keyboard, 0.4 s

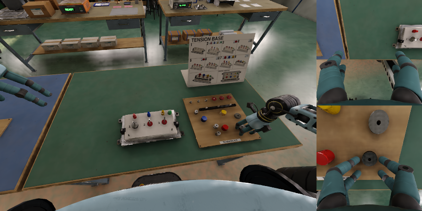R 448 555 241, 0 100 0, 99 0 14, 40, tips 19 -28 131, 19 28 131, -19 28 131, -19 -28 131. L -401 259 204, 0 100 0, 99 0 13, 112, tips 19 66 131, 19 -66 131, -19 -66 131, -19 66 131. Base. Camera 570, 0 81 58, 100 0 0

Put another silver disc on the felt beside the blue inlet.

R> x25 thumb 0 3 -1 index 0 -6 -2 middle 0 -5 -1 ring 0 6 -2
